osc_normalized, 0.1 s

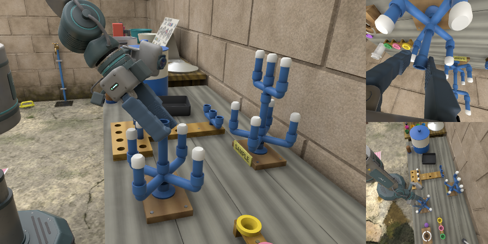R 378 -680 176, 46 -48 -75, 72 69 0, 36. Camera 100 -1097 401, 56 73 -40, 80 -60 2

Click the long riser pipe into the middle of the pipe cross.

[-0.006, 0.008, 0.042, 0.000, 0.000, 0.000, 0.19]
